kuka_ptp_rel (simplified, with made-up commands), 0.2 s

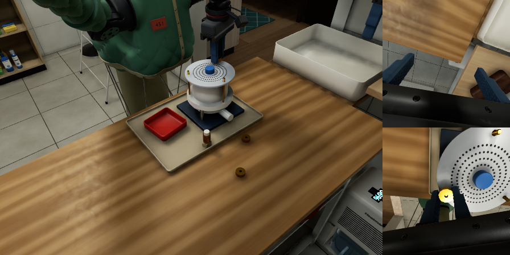R joints -40 142 58 130 -59 70 62, 534 -100 167, 0 0 -100, 23 -97 0, 23. L joints 119 21 -102 71 116 -98 49, 886 55 322, 0 0 -100, 0 100 0, 110. Torso joints 476. Camera 1071 -658 604, -56 46 -69, 67 74 -5

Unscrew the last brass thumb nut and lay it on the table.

R: PTP_REL {A1 -2.85, A2 -1.11, A3 3.38, A4 -0.10, A5 -1.63, A6 2.65, A7 -22.60}
R: GRIP(13.1)
L: PTP_REL {A1 0.06, A2 -0.03, A3 0.02, A4 -0.09, A5 0.03, A6 -0.08, A7 -0.03}
SET_torso({t1 -1.2})
